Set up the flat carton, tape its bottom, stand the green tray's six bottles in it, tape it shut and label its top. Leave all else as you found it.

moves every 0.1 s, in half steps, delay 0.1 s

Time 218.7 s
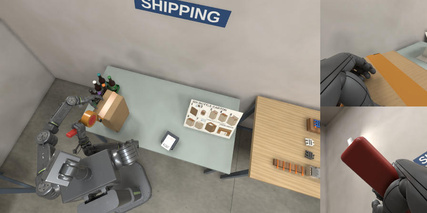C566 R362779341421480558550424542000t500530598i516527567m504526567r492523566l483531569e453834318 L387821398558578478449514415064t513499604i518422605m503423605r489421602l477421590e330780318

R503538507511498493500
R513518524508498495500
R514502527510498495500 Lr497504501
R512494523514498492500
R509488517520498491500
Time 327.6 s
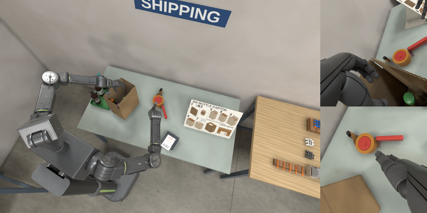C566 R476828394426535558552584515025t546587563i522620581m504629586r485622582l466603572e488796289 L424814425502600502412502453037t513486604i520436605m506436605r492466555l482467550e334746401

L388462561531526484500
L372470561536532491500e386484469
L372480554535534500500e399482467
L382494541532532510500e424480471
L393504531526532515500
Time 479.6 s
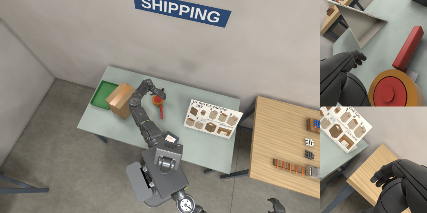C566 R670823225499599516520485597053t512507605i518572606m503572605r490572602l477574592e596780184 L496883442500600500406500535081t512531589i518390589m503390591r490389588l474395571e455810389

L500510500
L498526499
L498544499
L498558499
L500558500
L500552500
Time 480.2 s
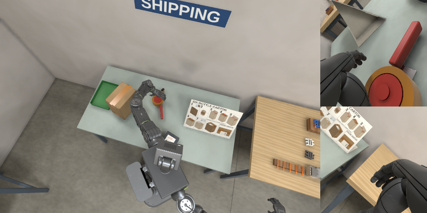C566 R670823225499599516520485597053t512507605i518572606m503572605r490572602l477574592e596780184 L496889442500600500406501535081t512531589i518390589m503390591r490389588l474395571e459814389

L501540498
L499528497
hold
hold
L498502499
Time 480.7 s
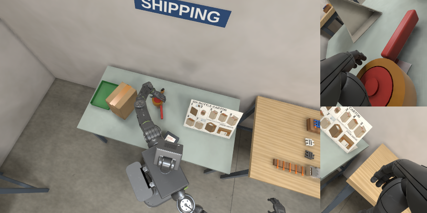C566 R670823225499599516520485597053t512507605i518572606m503572605r490572602l477574592e596780183 L496896442501600500406501535081t512531589i518390589m503390591r490389588l474395571e466820389

hold
hold
hold
Lt500497503i500503503m500502503r500504503l501503504
Lt500492507i500509507m500508507r500509507l502508508
Lt500489509i500512509m500512509r500513509l502511510
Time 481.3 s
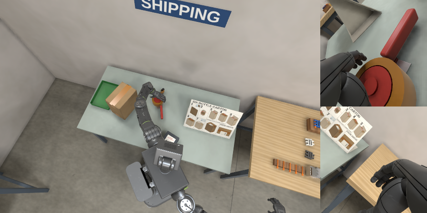C566 R670823225499599516520485597053t512507605i518572606m503572605r490572602l477574592e596780183 L496897442500600500406500535081t512531589i518390590m503390591r490390589l475396572e466820389

Lt500490507i500513509m500513509r500513509l501510509
Lt500497503i500512508m500512508r500511507l500504504
Lt500500499i500501500m500499498r500502501l499500500
L498502499i499501499m500497496l500499499
Lt500496501i499506502m500502500r500499499l500501500
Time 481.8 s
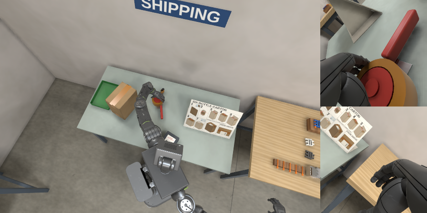C566 R670824225499599516520485597053t512507605i518572606m503572605r490572602l477574592e596780183 L496896442501600500406501535081t512524596i518401599m503402601r490405599l476407582e466820389

Lt500490505i500509504m500507504r500506503l500504503
Lt500490505i500509505
Lt500491504i500510504
Lt500491504i499511504m500505501r500501500
Lt500490504m500506501r500502501
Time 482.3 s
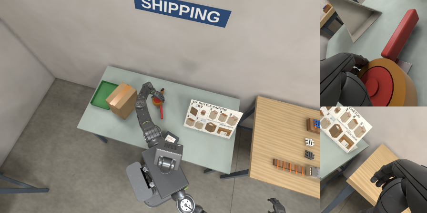C566 R670824225499599516520485597053t512507605i518572606m503572605r490572602l477574592e596780183 L496897442501600500406501535081t512519598i518403600m503404602r489408601l476412585e466820389

Lt500489504i499511504
hold
Lt501487504i500513505r500504501e504514493
Le506520490
L498500499t500486504i499515505m500508502
L498494499502496501500t500485504i499516505r501504501
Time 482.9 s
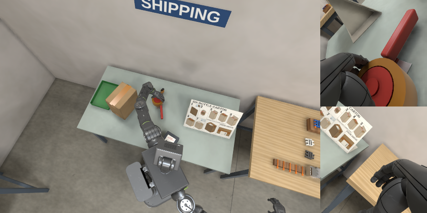C566 R670823225499599516520485597053t512507605i518572606m503572605r490572602l477574592e596780184 L496896442500600500406500535081t513518599i518402600m503404602r489408601l476412585e467821388

L497486498500492500500t500484505m500509502
L497480498500476500500t499483505i499517505
L498474499500460500500t498481505e436498471
L498476499500446500500e427498463
L499482497501438498500t498479505i499517505m500509501r501504501
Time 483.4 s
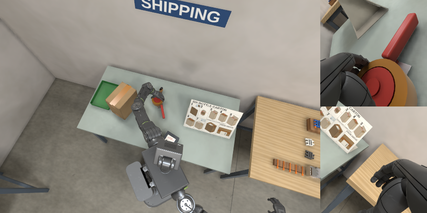C566 R670823225499599516520485597053t512507605i518572606m503572605r490572602l477574592e596780183 L496895442500600500403500523081t514519599i518404600m503404602r489409601l476412585e461822385

L499488497501436498500t498478505i499518505
L501492498501434498500t497477506i499519506m501510502
L504492500501434498500t497476506i499520506r501505501
L509492501501434498500
L518494501501434498500t498473506i499521506m500511502
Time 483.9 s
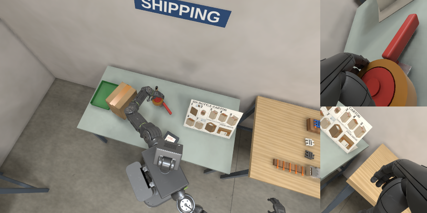C566 R670823225499599516520485597053t512507605i518572606m503572605r490572602l477574592e596780184 L497893443499600500402499481081t513519599i518404600m503405602r490409601l476412585e449822378

L527494502501432498500e473472498
L542494504499432497500t498471506i499522505e487464513
L558494505499434497500t499470506m501512502e502464527
L579496505499436497500t499468506i498523505r501505502e523488528
L597496509500440496500
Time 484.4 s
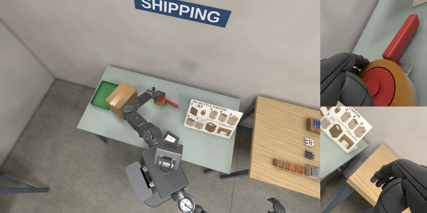C566 R670823225499599516520485597053t512507605i518572606m503572605r490572602l477574592e596780184 L503893444498600499420498440081t512519599i518405600m504405602r490409601l476412585e444817377

L619494516502444497500t499466506i498524506m500513502r501506502
L638492520502450497500t499466506i499525506r501508502
L650492522504462498500
L654490523503472499500
L657492522501482498500
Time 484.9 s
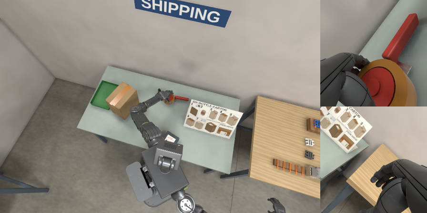C566 R670823225499599516520485597053t512507605i518572606m503572605r490572602l477574592e596780184 L523894447499600499442499419081t513519600i518404600m503405602r490409602l476412585e457826380

L657492522
L656494519
L652498519
L641504517
L620510514
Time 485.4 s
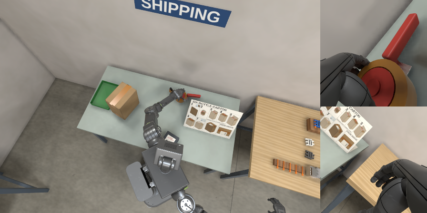C566 R670823225499599516520485597053t512507605i518572606m503572605r490572602l477574592e596780183 L552894452500600499449499414081t513519600i518404600m503405602r490409602l476412585e485834383

L582512507
L546510502
L517506499
Lt498467506i498526506r501509502
hold
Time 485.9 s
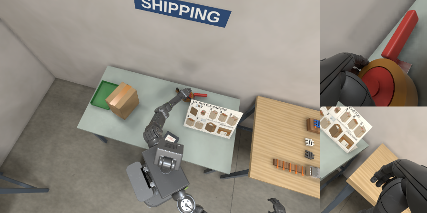C566 R670823225499599516520485597053t512507605i518572606m503572605r490572602l477574592e596780183 L568896454500600500449500414081t513519600i518404600m503405602r490409602l476412585e505832383

hold
L499502497t499468506i499525506r502508502
L499504497t499484505i500512504m500506501r501504501
Lt501500500i501500500m501500500r501500500
Lt500501499i500499499m500499499r500499499l500499499
Lt500501499i500499499m500499499r500498499l500498498
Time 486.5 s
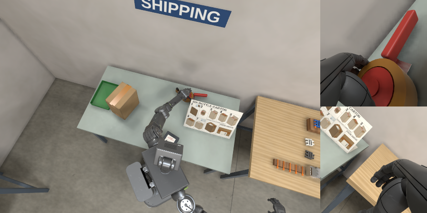C566 R670824225499599516520485597053t512507605i518572606m503572605r490572602l477574592e596780183 L568897454500600500449500414081t513520599i518402599m503403602r489408601l476412585e505832382

Lt500501499i500499499m500498498r500498499l500497498
Lt499502499i500498499m500497498r500497498l499494496
Lt500507494i500492494m500492494r500488492l499487489
Lt498511488i500488490m500489492r501486490l498486486
Lt500509490i500491492m500490492
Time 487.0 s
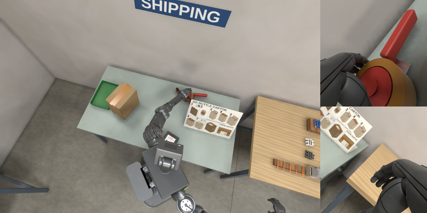C566 R670824225499599516520485597053t512507605i518572606m503572605r490572602l477574592e596780183 L569897453500600500449500414081t512526595i517396595m503397597r489399596l476403579e506832382

Lt501504495i500496496r500492494
Lt501501500l499496495
hold
hold
hold
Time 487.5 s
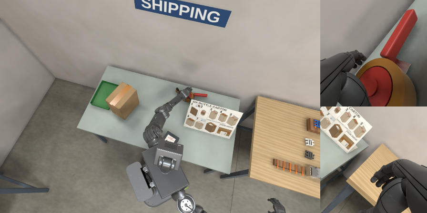C566 R670824225499599516520485597053t512507605i518572606m503572605r490572602l477574592e596780183 L568897453500600500449500414081t512532589i517390589m503389591r489389588l475396571e505832382

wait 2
L498490499
L498480499
L498462499
L498446499
L496434500
L496426500
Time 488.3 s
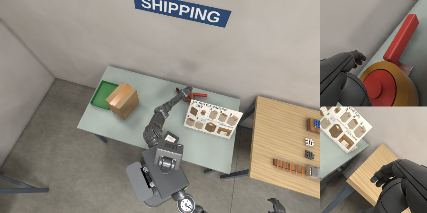C566 R670824225499599516520485597053t512507605i518572606m503572605r490572602l477574592e596780183 L569893453500600500449500414081t512532589i517390589m503389591r489389588l474395571e503832383

L497430501
L498440499
L498458499
hold
hold
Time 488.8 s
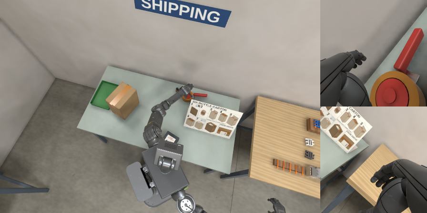C566 R670824225499599516520485597053t512507605i518572606m503572605r490572602l477574592e596780183 L568881454500600500449500414081t512532589i517390589m503389591r489389588l474395570e499830385

hold
hold
L496500500
L478506501495494501500
L456514504486486503500
L418516509474472505500
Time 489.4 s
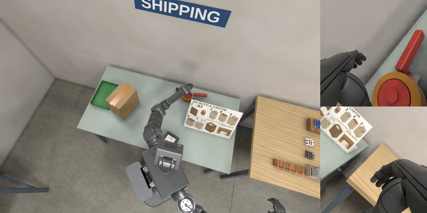C566 R670824225499599516520485597053t512507605i518572606m503572605r490572602l477574592e596780183 L568880454500600499449499414081t512532589i517390589m503389591r489389588l474395570e498830385

L390506513466466505500
L383466512471470501500
L399416509483480494500
L434372505501496487500
L468344502514508480500
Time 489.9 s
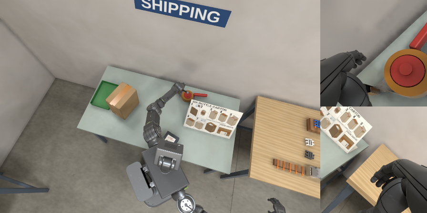C566 R670823225499599516520485597053t512507605i518572606m503572605r490572602l477574592e596780183 L551878455500599483465484408081t512532589i517390589m503389591r489389588l474395570e488828387

L497332498525518478500e431458517
L514328497532522475500
L523328497536526475500
L525328497538526476500
L527326498538526476500
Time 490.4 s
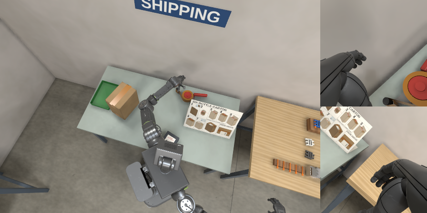C566 R670823225499599516520485597053t512507605i518572606m503572605r490572602l477574592e596780183 L548851456512599495457500410081t512532589i517390589m503389591r489389588l474395570e475821390

L526326499538524476500
L525326501536522475500
L519328504533520476500
L511330509527518474500
L502334513522518476500
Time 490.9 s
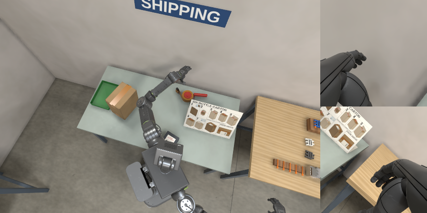C566 R670824225499599516520485597053t512507605i518572606m503572605r490572602l477574592e596780183 L555815457529594517446531422081t512532589i517390589m503389591r489389588l474395570e472814394

L491356515513514478500
L484384516508512484500
L484426511
L489458507501504494500
hold
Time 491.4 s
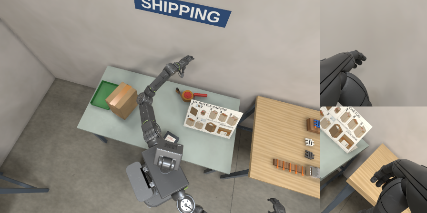C566 R670823225499599516520485597053t512507605i518572606m503572605r490572602l477574592e596780183 L554789460542588523443545431081t512532589i517390589m503389591r489389588l474395570e473805397

L496494500
hold
hold
hold
B498503501
B493507504
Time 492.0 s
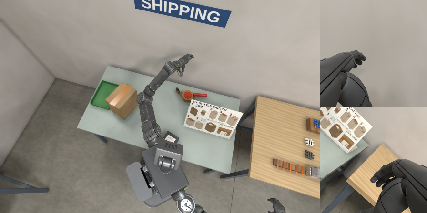C566 R670823225499599516520485597053t512507605i518572606m503572605r490572602l477574592e596780183 L554787460544587523444546432081t512532589i517390589m503389591r489389588l474395570e473804398

B488513508
B482519512
B477525516
B472530519
B468534521
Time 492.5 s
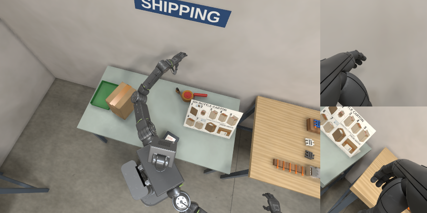C566 R662824234498599516517485597053t512507605i518572606m503572605r490572602l477574592e589780190 L539787465543587524446546430081t512532589i517390589m503389591r489389588l474395570e459804400

B464538524
B461542527
B457545529
B454548531
B451551533
